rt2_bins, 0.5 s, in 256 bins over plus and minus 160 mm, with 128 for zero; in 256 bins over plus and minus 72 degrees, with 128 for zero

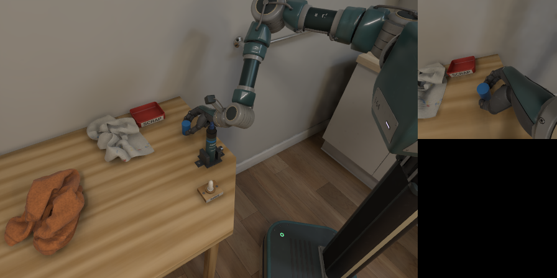R 589 -158 826, 68 21 -70, 29 -96 -1, 35, tips 16 22 124, 24 72 125, 7 72 125, -10 41 59, -22 40 54. Base. Camera 435 525 1469, 8 -70 -71, -99 -15 4

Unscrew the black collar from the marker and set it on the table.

0 128 129 180 127 132 108 133 127 127 128 128 129 128 128 128 128 128 128 129 128 128 131 128 128 128
